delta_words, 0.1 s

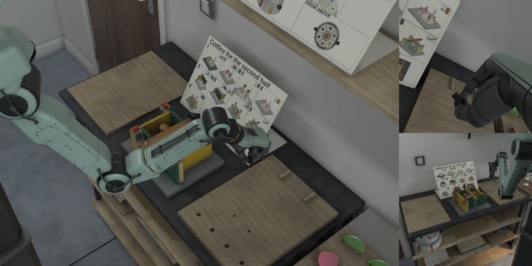R 164 1248 1071, 5 100 0, 92 -4 38, 7, tips 20 37 148, 22 72 151, 8 54 76, -13 51 67. Camera 1434, 0 73 69, 100 0 0

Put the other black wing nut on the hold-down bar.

R left 53 away 7 tipaway 1 ccw 9 tipleft 1 close 7t501510498i502489497m500500500r500500500
